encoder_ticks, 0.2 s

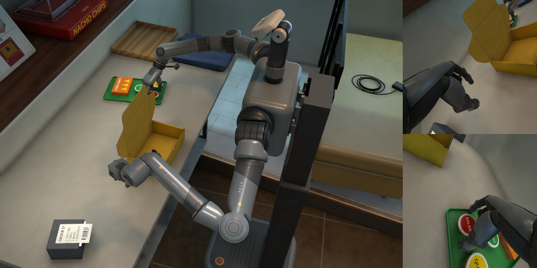R joints 53 58 -61 64 115 -53 -62, 652 -318 912, 0 0 -100, 48 88 1, 48, tips 16 2 124, 28 90 125, 6 44 75, -13 40 67. L joints -10 56 9 126 70 -61 -13, 502 327 1038, 15 -10 -98, -81 56 -18, 24, tips 17 -18 124, 26 -74 125, 6 -44 75, -13 -41 67. Torso joints 752. Base. Camera -26 1154 2205, 19 -69 -70, -96 -29 2
2653,2706,1350,2772,3353,1444,1343,48,16,2,124,28,90,125,6,44,75,-13,40,67,1931,2680,2155,3480,2849,1358,1896,24,17,-18,124,26,-74,125,6,-44,75,-13,-41,67,752,0,0,2048

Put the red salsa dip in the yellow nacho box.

2653,2702,1351,2765,3351,1445,1340,48,16,2,124,27,90,125,6,44,75,-13,41,66,1932,2680,2153,3478,2848,1358,1896,24,17,-18,124,26,-74,125,6,-44,75,-13,-41,67,752,0,0,2048
